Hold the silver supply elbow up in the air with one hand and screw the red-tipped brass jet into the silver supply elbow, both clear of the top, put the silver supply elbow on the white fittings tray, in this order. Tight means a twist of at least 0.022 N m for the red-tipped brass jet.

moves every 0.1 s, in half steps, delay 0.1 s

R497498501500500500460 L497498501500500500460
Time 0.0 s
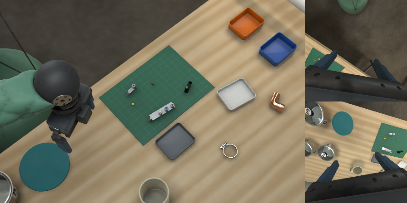C563 R447732351500600500538500593110e325694319 L447740490500600500537500593110e439703615

R502510513500516500460 L509506484500502500460
R508530534500538500460 L524522457500504500460
R515544546501554503460 L535532440500504500460
R518548551501558503460e541502517 L539536435500504500460
R515544553502560501471e540498519 L538534437499504497460
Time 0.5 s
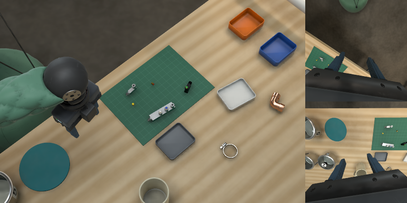C563 R451741359499600501567500574043e330694321 L454746479499600501540500592045e445705604

R513542554502560501500 L536532438499506497476
R513542552502560501500 L534530437498506499500e530512430
R515546553504560501500 L537534434500506500500e529512425
R515544553508558502500 L540534433e528514423
R517542553516558503500 L540536433499504497500
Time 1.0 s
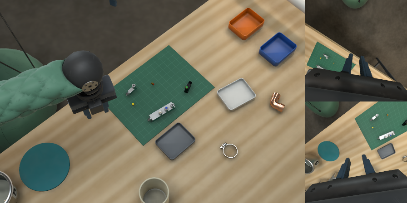C563 R455753373498600505596500529036e337694324 L464756462499600501544500590021e452707587

R518534551522554503500 L538532437499506497500
R515528553529552501500 L537532436498506499500
R514522550536548499500e507540490 L537534436498504499500
R514520550541546496500e498544485 L537536436498504499500
R512522548540542492500 L535538440501504498500
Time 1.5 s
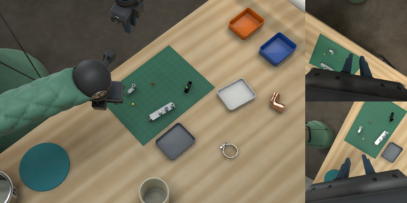C563 R460761386505595531599500483036e339702322 L474766444499600500548500588021e457712570

R514526550543542488500 L537542440501504498500e514524421
R514534548545540484500 L535544442498504499500
R514544548544538480500 L534548444498504499500
R514558548543536476500 L534552445
R516568551544534472500 L533552447499504497500
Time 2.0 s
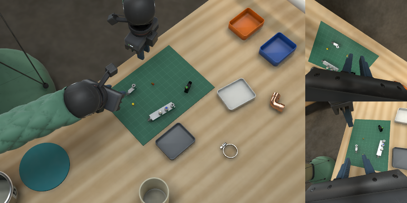C563 R464773398534574558586500449036e330718314 L484779428499600500551500586021e459718553

R516576551543532469500e486596483 L532552449
R516578551542532467500 L532554449500504500500e502538427
R509556538531524474500 L523540461500502500500
R503524518515512486500 L510516482
hold
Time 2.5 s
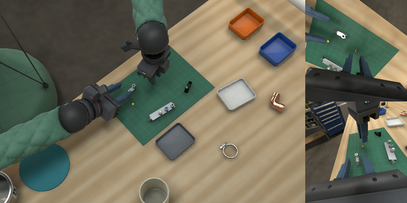C563 R468789408561546565573501431036e327735311 L490790417499600501553500585021e460724540

hold
hold
hold
hold
R499498504 L499496504
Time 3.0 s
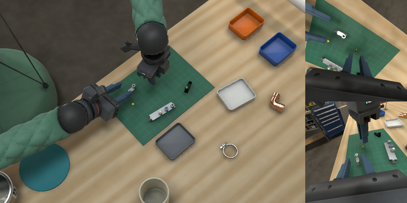C563 R467788408561545565573500431036e326735311 L490790417500600500553500585021e460724540

R498496506 L499494504
hold
R499496504
hold
R501500504 L497502501500502500500
R505512510 L497516501500510500500
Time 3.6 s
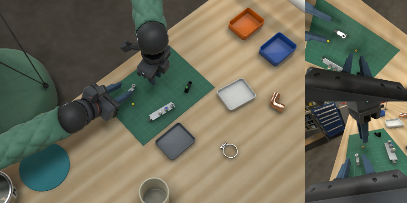C563 R468788408561545565573500431036e327735311 L490790417500600500553500585021e460724540

R510526516498502499500 L497528501498516499500
R514532517498504499500 L497534501498516499500
R512528516 L497530501500514500500
R507520513500502500500 L496522499
R503510509 L496512499500504500500
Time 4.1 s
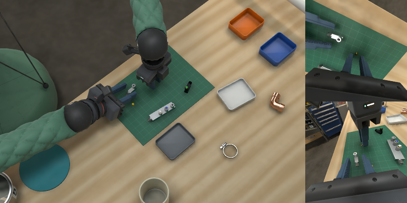C563 R471796411563545563571500430036e332736313 L490798417500600500563500578021e460729540

R500502506
hold
R499496504500500500464 L499496504500500500479
hold
hold
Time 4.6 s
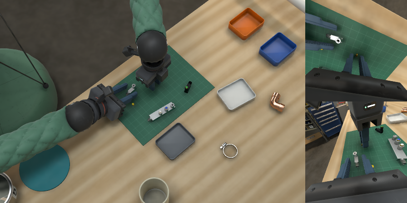C563 R471797412563545564571500430013e333736313 L489799417500600500564500577006e460730540

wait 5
R497496503
R497494503
R497494503 L497494503
hold
L499496502
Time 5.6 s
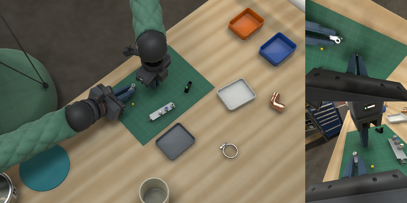C563 R471796412563545564571500430011e332736313 L489799417500600500564500577006e460729540

L499498502
R499482504 L499492502
R497458503 L499480502e498496485
R495438490500494500500 L499460502e497486489
R492432470500486500500 L499442502e497484489
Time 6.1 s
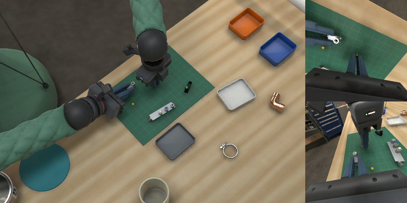C563 R471789411562545564572500431011e331734312 L490795417500600500564500577006e460727540

R490434445500474500500 L499452502e498490487
R488438425500464500500 L500476500
R485438412500458500500 L499496502
R483438411500458500500e509528505
R486452437501468498500e515512507
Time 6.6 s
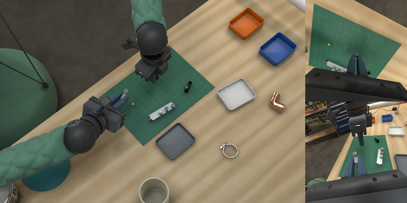C563 R467774391539546580590500456011e324746310 L490789416500600501564500577006e460724540

R492472472501484498500e519506506
hold
hold
R501492503500500500500
hold
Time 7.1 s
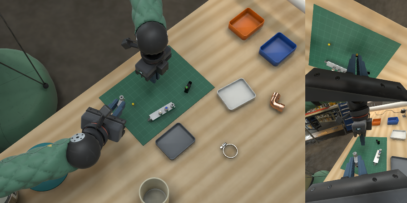C563 R466770387534545583593500463011e324746310 L490789417500600500564500577006e460724540

hold
hold
L499500504
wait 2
L497496501
L494490500495500494500
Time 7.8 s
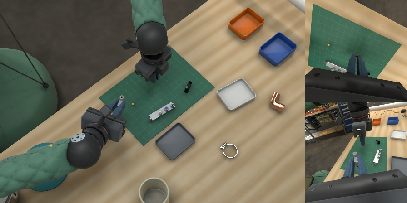C563 R466770387533545583593500463011e325746310 L490790417500600500564500577006e460725540

L476472489481506480500
L460452479469510463500
L452440473461512457500
L453438471459512456500e498484547
L454444471459512458500e498492539
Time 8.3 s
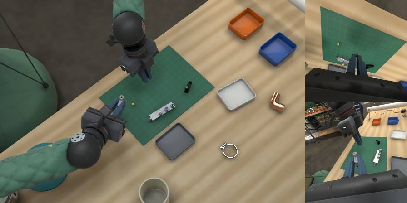C563 R466770387534545583593500463011e324746310 L482780412525594477569500573006e459719552

L453444471458514460500
L452444473457514462500
L454444473455512461500
L453442471454512461500
L455444469453514462500
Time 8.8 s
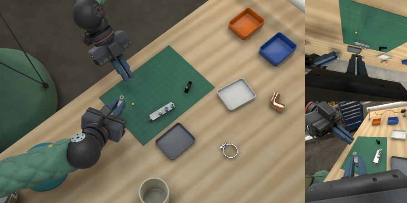C563 R466770387533545583593500463011e325746310 L470766404550564442576500565006e459723561

L467456465452514464500e507582504
L484474457452512464500
R499498502 L510498447456510467500
L527516446462510474500e500628473
L523514467478506485500
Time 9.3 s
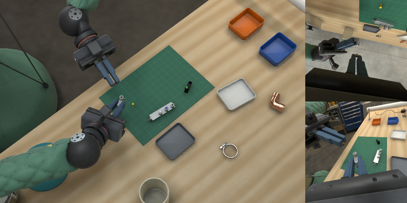C563 R466771387534545583593500463011e325746310 L466759392555520419583500556006e460748560

L509504492
hold
hold
hold
hold
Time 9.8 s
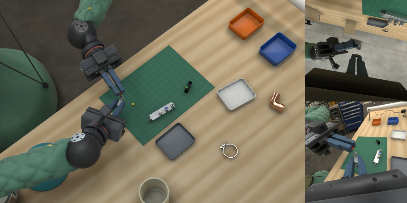C563 R466770387534545583593500463011e325746310 L467760389554512417584500554006e460751559

L502500501
L502498501
hold
L499496502
hold
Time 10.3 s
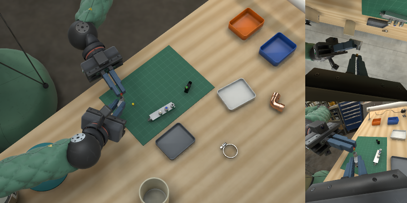C563 R466771387533545583593500463011e325746310 L468761389554512417584500554006e460751559

hold
L497500501
L497504501
L497506503
L497506503
L497504501
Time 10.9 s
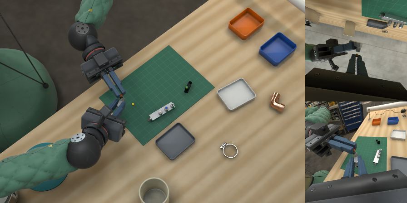C563 R466771387533545583593500463011e325746310 L468763389554512417584500554006e460753559

L499502502
L499500502
L499500504
L497502503
hold
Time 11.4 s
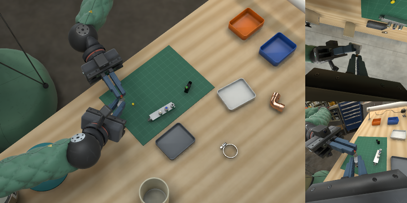C563 R466771387533545583593500463011e325746310 L468764389554512417584500554006e460754559

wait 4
L497496503
hold
hold
L497496503500500500514
hold
hold
